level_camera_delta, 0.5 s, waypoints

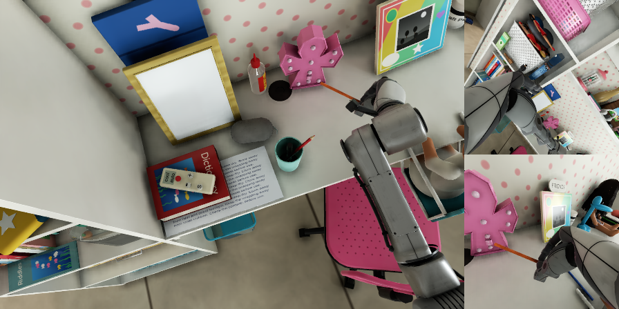R 213 775 388, -28 93 24, 56 -4 83, 0, tips 18 43 123, 20 58 124, 7 48 70, -11 44 62. L -228 213 -236, 60 18 78, 79 -27 -55, 104, tips 9 10 133, 25 -112 135, 7 -113 135, -11 -113 131. Camera 1618, -14 94 33, 99 14 0

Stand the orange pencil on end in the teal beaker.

R469447477492481465500t501512495i502489495m500501498r500502498 L500500500500500500500
